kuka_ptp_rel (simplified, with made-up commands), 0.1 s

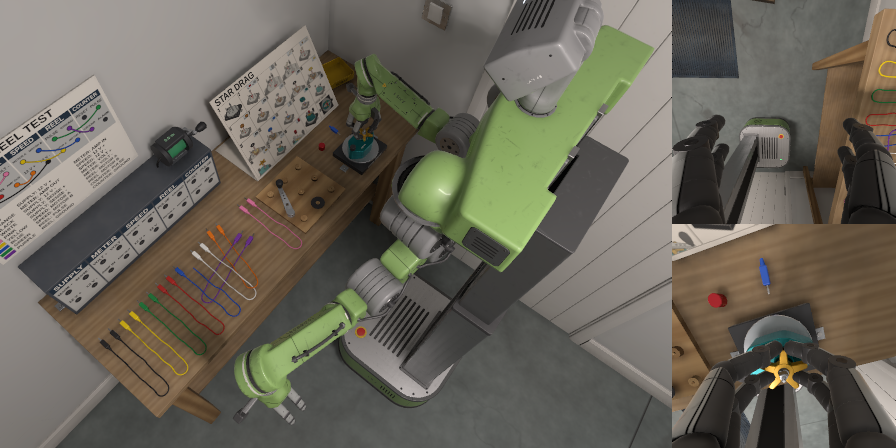R joints 3 -23 76 48 136 124 -122, 476 -222 97, 0 -1 -100, -26 -97 1, 1, tips 19 -9 145, 18 8 144, -18 17 146, -18 -18 146. L joints 80 -27 84 58 116 153 -144, 151 566 190, 1 -1 -100, 100 0 1, 126, tips 18 74 147, 18 -74 147, -18 -74 147, -18 74 147. Torso joints 793. Base. Camera -26 639 1309, 26 -39 -88, -79 -62 4

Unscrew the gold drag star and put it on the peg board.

R: PTP_REL {A1 -0.30, A2 -0.36, A3 1.05, A4 -1.11, A5 0.23, A6 -0.61, A7 -8.25}
R: GRIP(0.0)
R: SET_thumb({thumb_x 0.1, thumb_y -1.9, thumb_z 1.0})
R: SET_index({index_x 0.0, index_y 2.7, index_z 1.3})
R: SET_middle({middle_x 0.0, middle_y 4.2, middle_z 1.9})
R: SET_ring({ring_x 0.0, ring_y -4.8, ring_z 1.9})
L: PTP_REL {A1 0.05, A2 -0.04, A3 0.03, A4 0.01, A5 0.01, A6 0.00, A7 -0.04}
